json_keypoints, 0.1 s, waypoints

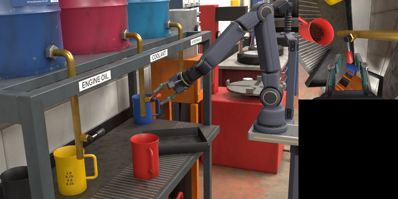R 524 146 331, 82 -7 -57, 57 -7 82, 40. Camera -93 1519 736, 42 -87 -27, -90 -43 -4
{"arm": {"points": [426.4, 154.4, 400.1, 507.4, 148.1, 306.9, 541.4, 143.8, 356.0]}}

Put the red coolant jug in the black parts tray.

{"arm": {"points": [409.3, 163.2, 405.3, 490.8, 156.6, 312.5, 524.1, 148.4, 361.7]}}
